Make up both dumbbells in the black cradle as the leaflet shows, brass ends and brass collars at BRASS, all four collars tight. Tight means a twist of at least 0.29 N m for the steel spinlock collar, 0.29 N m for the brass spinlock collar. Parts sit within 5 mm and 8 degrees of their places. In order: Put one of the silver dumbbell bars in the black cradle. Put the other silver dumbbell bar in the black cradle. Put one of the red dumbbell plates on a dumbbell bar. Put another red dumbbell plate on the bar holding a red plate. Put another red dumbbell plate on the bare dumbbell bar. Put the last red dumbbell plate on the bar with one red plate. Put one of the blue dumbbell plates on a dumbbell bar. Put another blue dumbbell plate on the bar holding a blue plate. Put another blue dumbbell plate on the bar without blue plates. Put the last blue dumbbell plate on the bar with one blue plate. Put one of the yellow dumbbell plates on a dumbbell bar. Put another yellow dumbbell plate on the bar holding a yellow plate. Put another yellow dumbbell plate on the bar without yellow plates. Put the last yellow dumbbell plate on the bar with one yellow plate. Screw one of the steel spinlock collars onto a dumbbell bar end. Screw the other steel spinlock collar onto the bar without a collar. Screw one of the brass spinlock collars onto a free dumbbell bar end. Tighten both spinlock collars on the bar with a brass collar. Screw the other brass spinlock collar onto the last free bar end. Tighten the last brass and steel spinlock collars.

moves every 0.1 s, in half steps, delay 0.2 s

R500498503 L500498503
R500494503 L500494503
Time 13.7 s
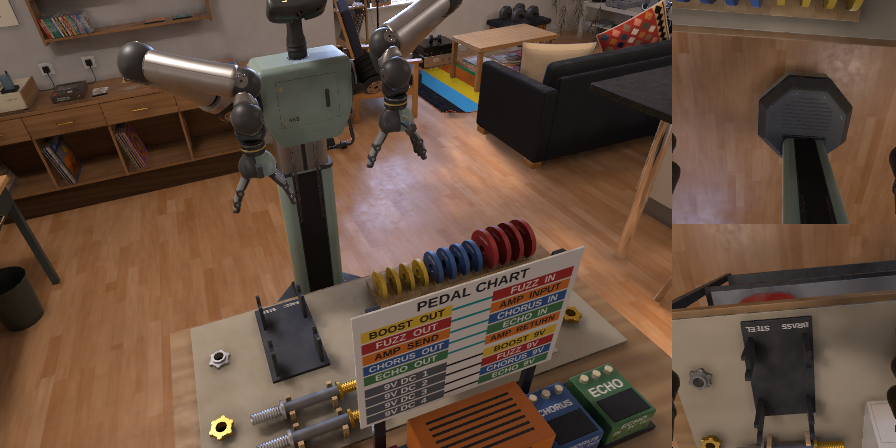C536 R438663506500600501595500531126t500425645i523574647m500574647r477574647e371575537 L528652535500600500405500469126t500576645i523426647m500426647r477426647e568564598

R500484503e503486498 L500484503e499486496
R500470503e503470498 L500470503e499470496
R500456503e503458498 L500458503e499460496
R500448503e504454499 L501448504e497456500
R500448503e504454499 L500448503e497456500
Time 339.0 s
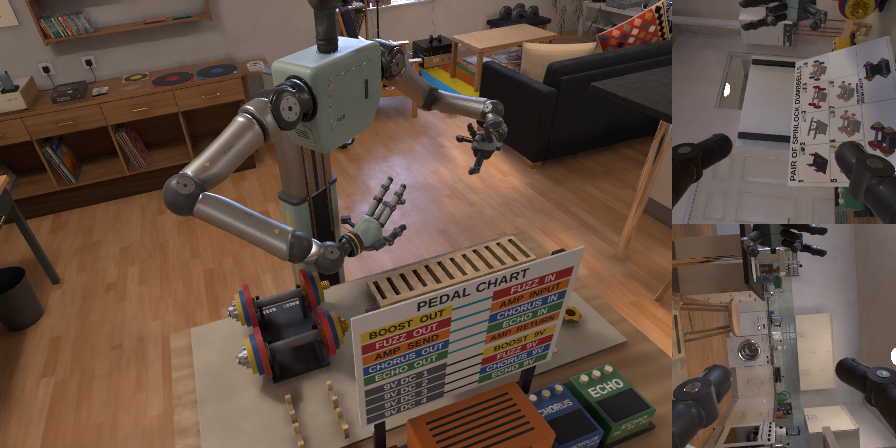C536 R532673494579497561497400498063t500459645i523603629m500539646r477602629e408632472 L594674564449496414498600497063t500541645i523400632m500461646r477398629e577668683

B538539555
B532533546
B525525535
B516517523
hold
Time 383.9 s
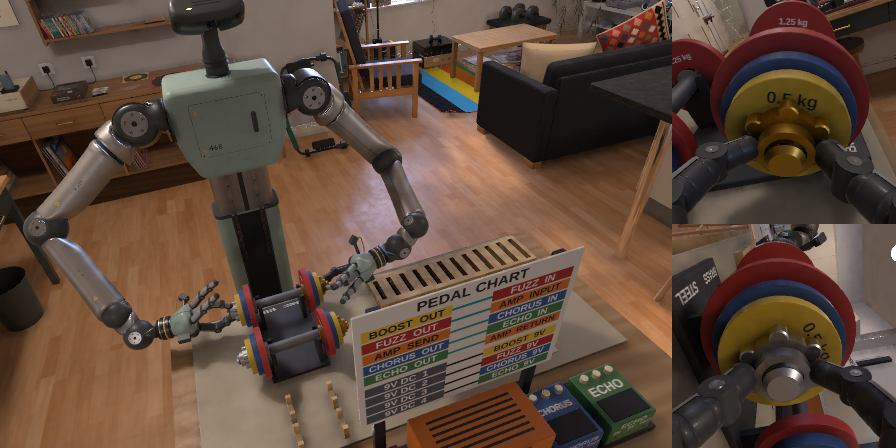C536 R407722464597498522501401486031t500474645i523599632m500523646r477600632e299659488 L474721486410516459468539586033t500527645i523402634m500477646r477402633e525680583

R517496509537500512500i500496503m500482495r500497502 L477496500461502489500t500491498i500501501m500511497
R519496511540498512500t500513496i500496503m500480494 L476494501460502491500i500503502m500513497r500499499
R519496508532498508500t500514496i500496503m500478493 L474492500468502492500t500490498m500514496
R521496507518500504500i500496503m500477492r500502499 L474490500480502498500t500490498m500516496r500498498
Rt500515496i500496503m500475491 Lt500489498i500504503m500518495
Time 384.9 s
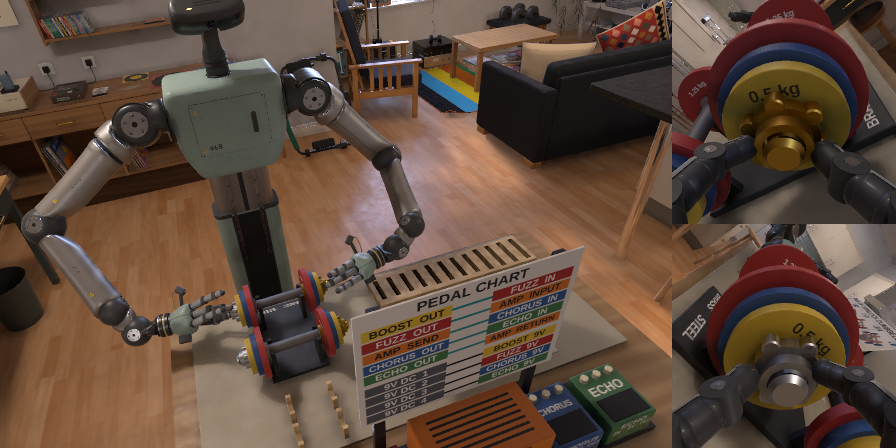C536 R407721465597503523513412454031t500475644i523589640m500524646r477594636e297658489 L475722486412514454475569568032t500526644i523410638m500476646r477408638e525679586

R521502501516502505500t500521493i500498501m500469488r500498501 L471488502479504499500t500483495i500503502m500525490r500501500
Rt500521493i500497501 Li500502501m500527490
Rt500519493m500469487r500503498
Ri500497501m500468486r500503498 Lt500481494i500502501m500529488r500505503
R520506497511502504500t500518493i500498501m500466485 L472490504486504501500i500503501m500530488r500507504
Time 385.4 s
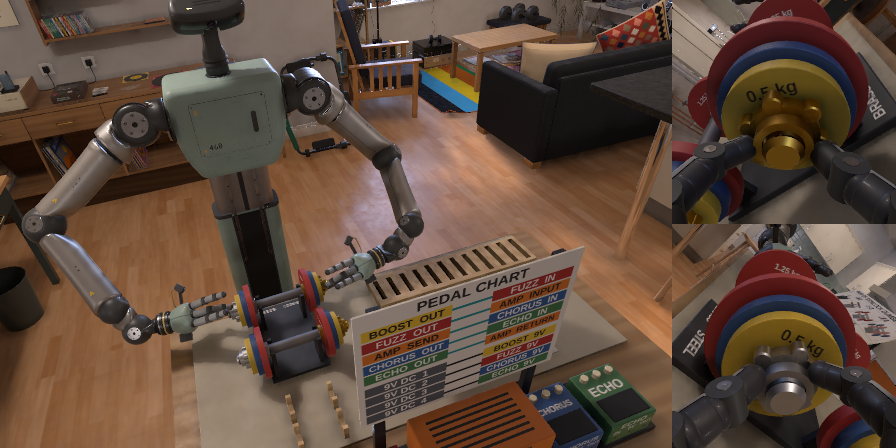C536 R407720465597502523515419444024t500480643i523585642m500522645r477588640e297658490 L475722486413512453478577560032t500525644i523413641m500476646r477407637e525679587

R520506497523502510500 L472490504472504496500t500480494i500503502m500531487r500507504
R520506497523502510500t500520492i500498501m500464484r500499500 L472490504469504496500t500479493i500503501m500533486r500507504
R520508497513502507500
Rt500520492i500497502m500463483r500497502 L470488511t500478492i500503501m500533485r500504502
R520510497504502505500r500494504 Lt500477492i500502501m500532485r500503502
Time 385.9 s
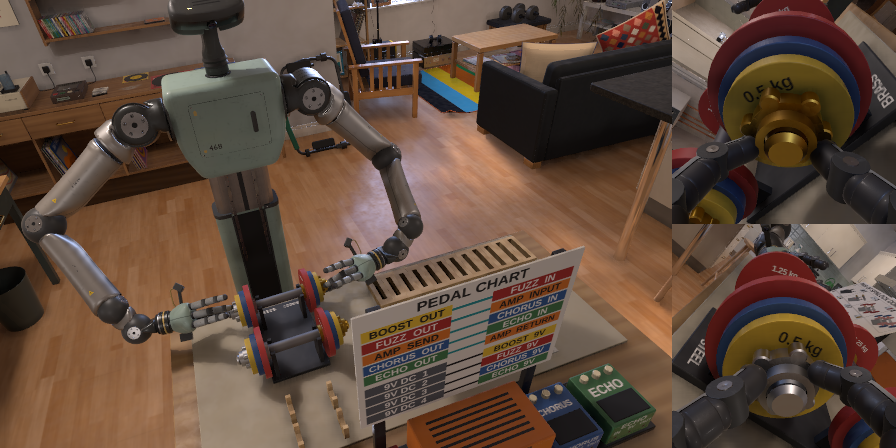C536 R407720465597502523517426435024t500481643i523581643m500522645r477590639e297658490 L475723484414510451481584550028t500524644i523417643m500479645r477416642e525679587

Lt500477491i500502501m500533484r500503501
R518510496t500517493i500501500m500467485r500497501 L473488514t500480493i500499500m500530487r500499500
R514510495t500504499i500511494m500483495r500507495 L477488516t500492498i500491495m500514495r500490494
R509510493t500489502i500514492m500504501r500514490 L482488516t500506500i500484490m500494500r500486492
R505510491t500484502i500519487m500512501r500513491 L486488518t500512501m500487501r500487491
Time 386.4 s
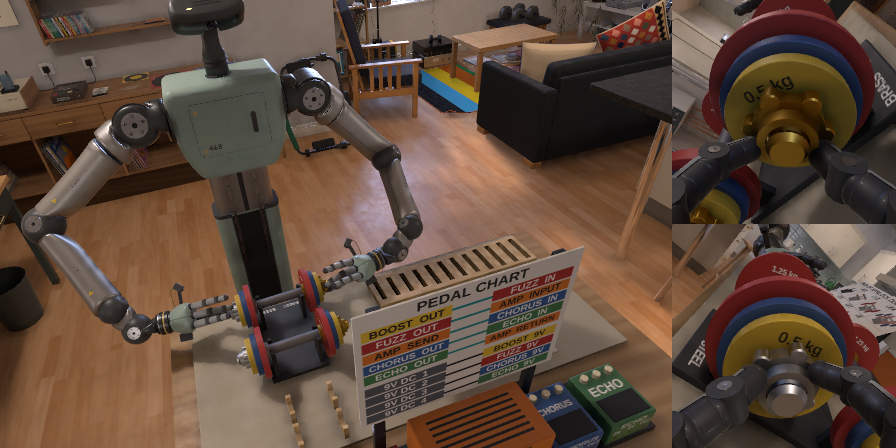C536 R407720465597502524517426435024t500480643i523580644m500522645r477584643e297658490 L475723484414509450480585549028t500524644i523418643m500479646r477418643e525679587

R497510490t500482502i500513491m500514501r500512491 L492488519t500513501i500488492m500485501r500487491
R489510486t500485501i500510492m500517502 L502488522t500512501i500492494m500483501r500490492
R489506486t500494500m500516502 L503486520494504502500t500505501i500494495m500483501
Rt500499500m500503500 Lt500501500i500498498m500496500
Rt500502500m500498500 Lt500499500i500497497m500502500r500497497
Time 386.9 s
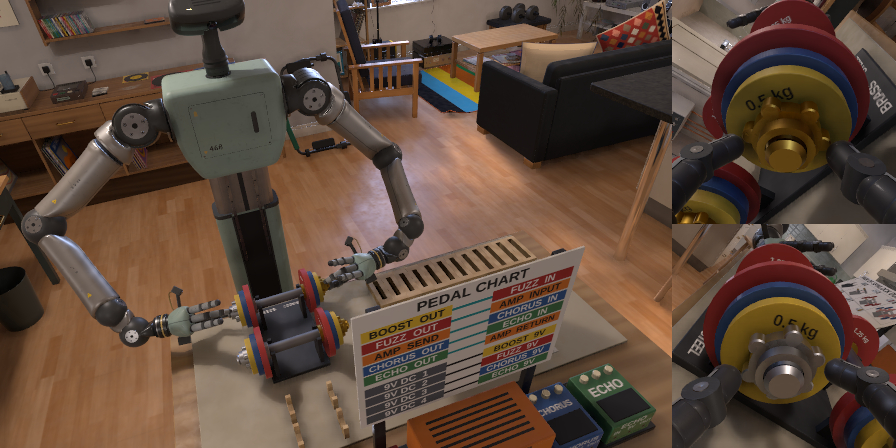C536 R406721463597503523518427434055t500463645i523601630m500535646r477602630e297658490 L475721487413508452480585549054t500536645i523399631m500465647r477399631e526678587

R498500501i500502498m500496500 L502500499i500497497m500504500
Lt500499500m500503500
hold
hold
R498498504
